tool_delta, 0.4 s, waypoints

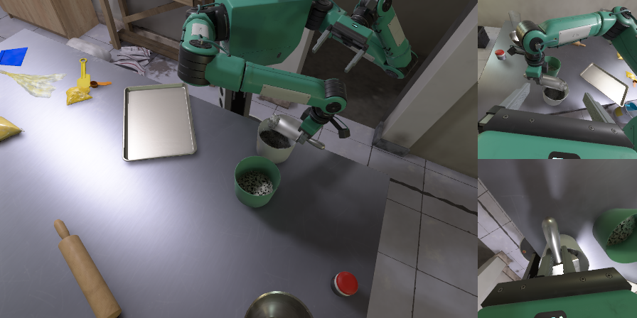R 280 717 573, -8 99 7, -67 0 -75, 17. L 333 519 740, -57 54 -61, -75 -4 66, 110. Camera 1786, 7 83 55, 100 -8 0

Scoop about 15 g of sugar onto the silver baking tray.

R507499499499482500483 L500500500500500500500
